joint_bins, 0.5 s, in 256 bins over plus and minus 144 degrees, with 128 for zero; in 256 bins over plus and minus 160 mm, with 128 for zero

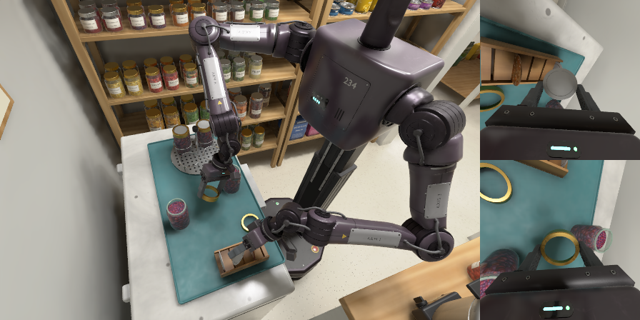R joints 93 35 -125 112 -43 -31 -113, 477 -107 977, 42 11 -90, 91 0 42, 73. L joints 4 38 -32 114 -26 -54 -11, 501 124 980, 61 -19 -77, 79 15 60, 66. Torso joints 887. Base. Camera 684 316 1729, -39 -51 -77, -83 55 7

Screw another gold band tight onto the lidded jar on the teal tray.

135 139 128 130 125 132 123 149 145 129 112 124 122 135 95 139 128 128 128 128
